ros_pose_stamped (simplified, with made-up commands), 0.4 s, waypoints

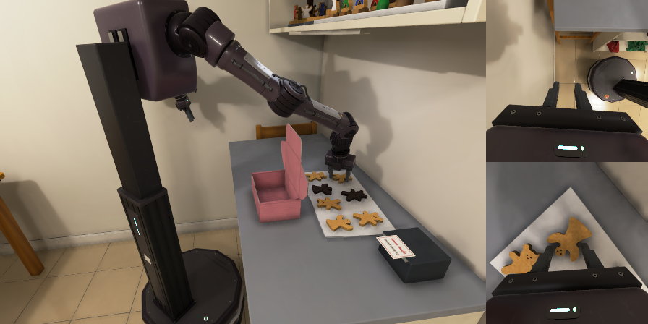R 515 -509 26, 24 2 -97, 7 -100 0, 58. L 428 336 185, 19 -22 -96, -76 -65 0, 30. Base. Camera -454 -804 607, 67 58 -46, 63 -77 -6
right_pose: {position: {x: 0.5155, y: -0.5094, z: 0.0259}, orientation: {x: -0.992, y: -0.034, z: -0.122, w: 0.005}}
right_gripper: {position: 0.0580}
left_pose: {position: {x: 0.4281, y: 0.3363, z: 0.1853}, orientation: {x: 0.897, y: -0.416, z: 0.136, w: 0.062}}
left_gripper: {position: 0.0298}
base: {forward: 0.0000, left: 0.0000, turn_left: 0.000}

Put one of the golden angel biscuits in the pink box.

right_pose: {position: {x: 0.5161, y: -0.5090, z: 0.0250}, orientation: {x: -0.992, y: -0.038, z: -0.123, w: 0.005}}
right_gripper: {position: 0.0520}
left_pose: {position: {x: 0.4288, y: 0.3368, z: 0.1850}, orientation: {x: 0.897, y: -0.417, z: 0.135, w: 0.061}}
base: {forward: 0.0000, left: 0.0002, turn_left: 0.000}
